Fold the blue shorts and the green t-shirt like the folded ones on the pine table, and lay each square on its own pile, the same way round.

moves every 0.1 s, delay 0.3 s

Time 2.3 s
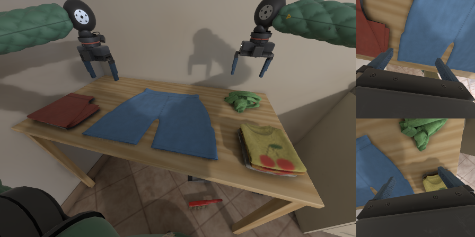C541 R578558390500600500597500475110e663520298 L417560387500600500597500475110e324528305

R501499499 L501498499
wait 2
R500499498e498501505 L500499498e502496504
Re498499505 Le502494503
Re498498504 Le502492504
Re498499504 Le502492504
R501499499e498497505 Le502491504
Re499496505 Le502490504
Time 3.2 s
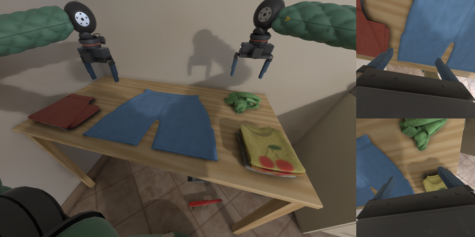C541 R577560390500600500597500475110e663521298 L417562386500600500597500475110e323529304

Re499495505 Le502488504
Re499495505 Le502487504
Re499495505 Le501487504
Re499493505 L501499499e501486504
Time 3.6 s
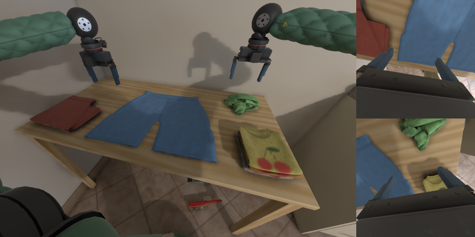C541 R577565390500600500597500475110e664524298 L417568386500600500597500475110e323531304

Re499492505 Le501484504
Re499492505 Le502484504
Re499492505 Le502483504
Re499491505 Le502482504
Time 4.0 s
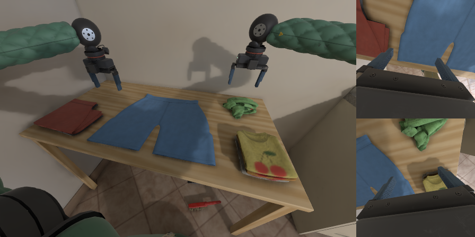C541 R577572390500600500597500475110e665527299 L417574386500600500597500475110e322533304

R501499499e499491505 Le502481504
Re499492505 Le502482505
Re499492505 Le502482505
Re499491505 Le502481505
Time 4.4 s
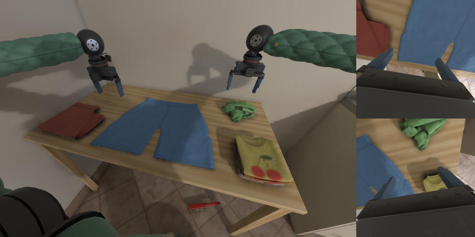C541 R577579390500600500597500475110e665530299 L417582386500600500597500475110e322535303

Re498491505 Le502480505
Re498492505 Le503481506
Re498493505 Le503482506
Re498493505 Le503482506
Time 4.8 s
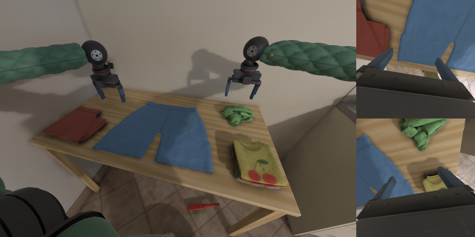C541 R577588390500600500597500475110e666534299 L417591386500600500597500475110e321537303

Re498493505 Le503482506
Re498493506 Le503482507
Re498492506 Le503479507
Re497490506 Le503476507
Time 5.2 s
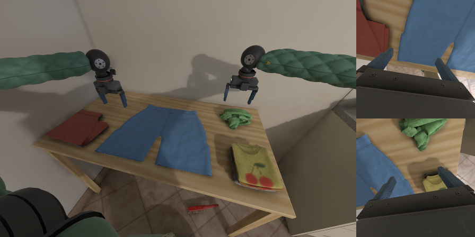C541 R577595390500600500597500475110e666537299 L417598386500600500597500475110e321539303

Re497490506 Le504477508
Re497490506 Le504477508
Re497491506 Le504477509
Re497491506 Le505476509
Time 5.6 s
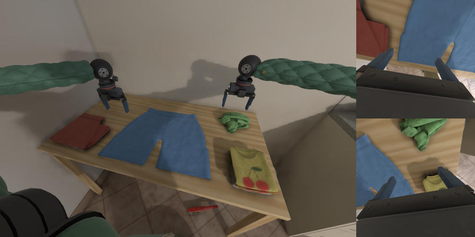C541 R577605390500600500597500475110e666541300 L417607386500600500597500475110e321541304

Re497491506 Le505477509
Re497491506 Le505478509
Re496492506 Le505479510
Re496492506 Le505478510
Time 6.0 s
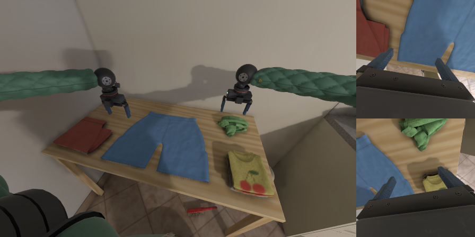C541 R577613389500600500597500475110e666545300 L417616386500600500597500475110e322541305

Re496492506 Le506477511
Re496492506 L501497498e506478511
Re496492506 Le506478511
Re496493506 Le506479512
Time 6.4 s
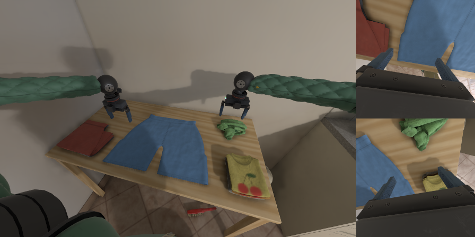C541 R577621389500600500597500475110e666549301 L417624386500600500597500475110e322542306

R501498498 Le506482511
Re496496505 Le505486510
Le506487510
Re496497506 L500497499e506488510
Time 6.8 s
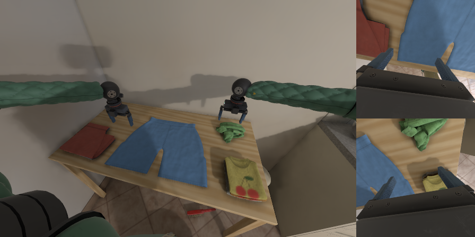C541 R577629389500600500597500475110e666553301 L417632386500600500597500475110e323543307

Le505491509
R500497499
hold
hold
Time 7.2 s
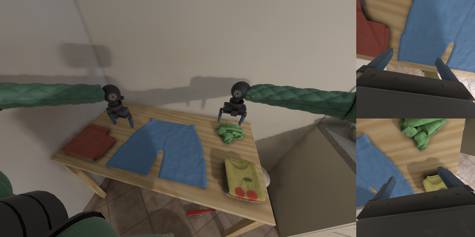C541 R577632389500600500597500475110e666554301 L417634386500600500597500475110e323543308

hold
B500501501
B500506510
B500516526
B499526542
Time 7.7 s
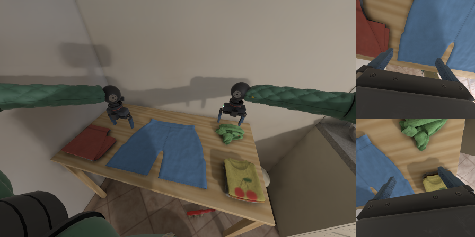C541 R577632389500600500597500475110e666554301 L417635386500600500597500475110e323543308

B499531549
B499527543
B499518528
hold
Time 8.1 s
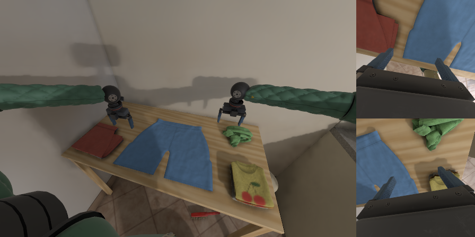C541 R575633389500600500597500475110e659554306 L415634386499600500597501475110e317544305

hold
hold
hold
hold
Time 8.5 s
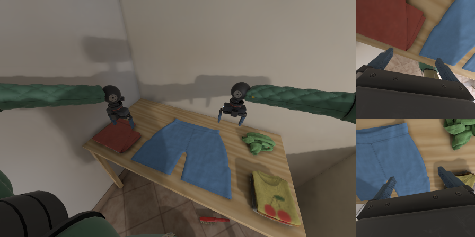C541 R580632388501600500597499475110e670554298 L420635385500600500597500475110e327542308

hold
hold
hold
hold
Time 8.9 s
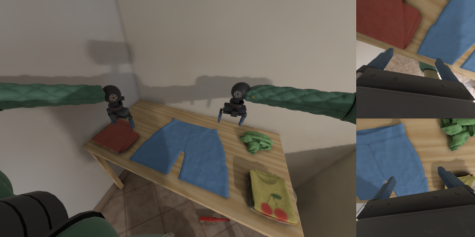C541 R576632390500600500597500475110e664554302 L416635386500600500597500475110e321543308

hold
R497499501 L503498498
R489499505500500500496 L501500498500500500496e504500507
R480500510 L501501497e503503507
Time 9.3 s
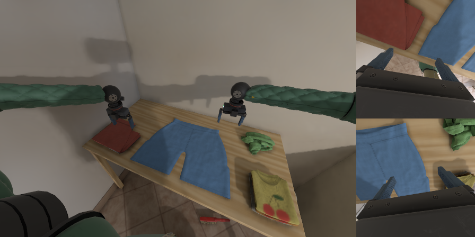C541 R578632389500600500597500475110e667554301 L418635386500600500597500475110e324543308

R475501514500501500495 L503501496500501500491e504505508
R470502518 L506501494
R466506520500501500494 L509502493500501500494
R463504523501501500500 L510501493500501500500e505499511
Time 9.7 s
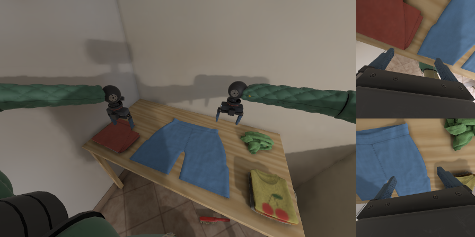C541 R571633392500600499597500475101e660554307 L417635385500600500597500475101e323545308

R461506523501501500495 L509504493500502500495e506502511
R461507523501501500500 L508507493e507503512
R461510522500502500495 L508508494501501500495e507505512
R464507522 L508507494501501500500e507504512
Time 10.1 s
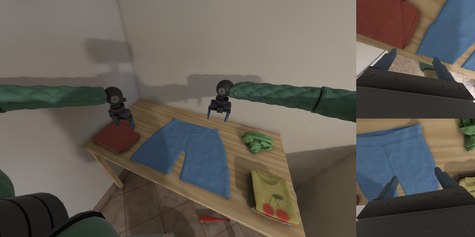C541 R557636401500600499596499473090e648557319 L421637383500600500596500473090e324546310

R464510520501501501494 L508509493500502500494e506504512
R467511519501501501500 L508510494e507506513
R468511519501501500495 L508510494500501500495e505507511
R469514518500501500500 L508512494500501500500
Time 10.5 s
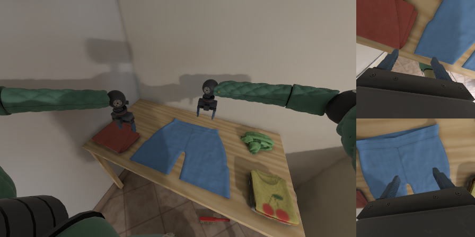C541 R542639411501600499596499471079e634560330 L424640381500600500596500471079e325548311

R470513518501502500495 L507512494500501500495
R471514517 L507513495500502500500
R472514516501501500494 L507513495501502500494
R472515515500501501500 L507514495
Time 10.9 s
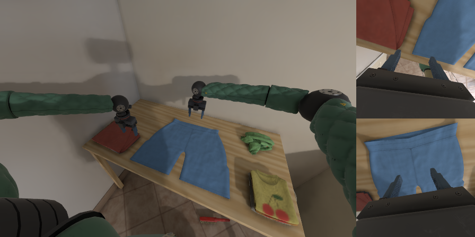C541 R528646420500600499595500470069e619564338 L428647379500600500595500470069e327551314

R474515515501502501495 L506514495500501500495e507509512
R475516514 L506515496e507510512
R477516513501501500495 L506516495500501500495
R478516513500501500500 L507515496501502500500
